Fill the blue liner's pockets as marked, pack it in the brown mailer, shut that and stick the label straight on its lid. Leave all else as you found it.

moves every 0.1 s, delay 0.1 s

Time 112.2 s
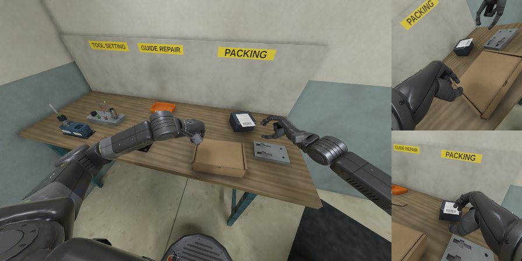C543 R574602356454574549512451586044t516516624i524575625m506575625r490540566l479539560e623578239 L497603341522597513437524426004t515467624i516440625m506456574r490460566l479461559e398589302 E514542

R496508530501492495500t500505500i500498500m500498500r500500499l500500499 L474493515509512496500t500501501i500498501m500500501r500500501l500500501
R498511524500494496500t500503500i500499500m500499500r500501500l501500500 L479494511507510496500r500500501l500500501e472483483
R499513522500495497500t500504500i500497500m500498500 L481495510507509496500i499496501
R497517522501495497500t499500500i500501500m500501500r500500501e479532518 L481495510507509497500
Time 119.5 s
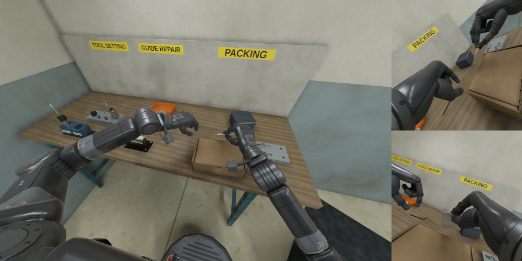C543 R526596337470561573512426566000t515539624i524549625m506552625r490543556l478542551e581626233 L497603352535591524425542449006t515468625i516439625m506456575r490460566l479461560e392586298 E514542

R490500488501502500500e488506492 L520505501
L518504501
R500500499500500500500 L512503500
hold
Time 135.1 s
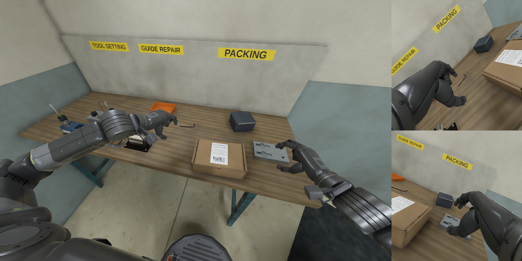C543 R575602315477577559517443581060t515510624i524584626m506584626r490541566l478539559e621591199 L470594347522593531446537425040t515491624i515416625m506456574r490460566l479461559e375578284 E514542

hold
hold
hold
hold
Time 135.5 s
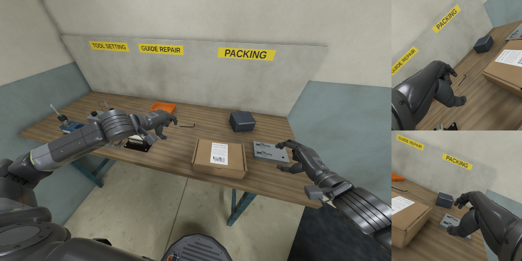C543 R575602315477577559517443581060t515510624i524584626m506584626r490541566l478539559e621591199 L470594347522593531446537425040t515491624i515416625m506456574r490460566l479461559e375578284 E514542

hold
hold
hold
hold
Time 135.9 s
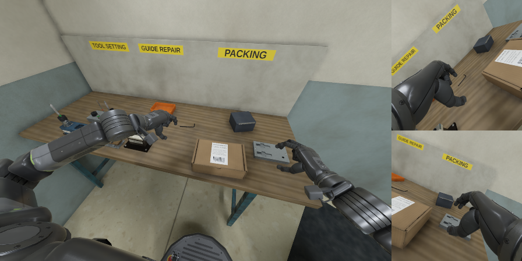C543 R575602315477577559517443581060t515510624i524584626m506584626r490541566l478539559e621591199 L470594347522593531446537425040t515491624i515416625m506456574r490460566l479461559e375578284 E514542

done
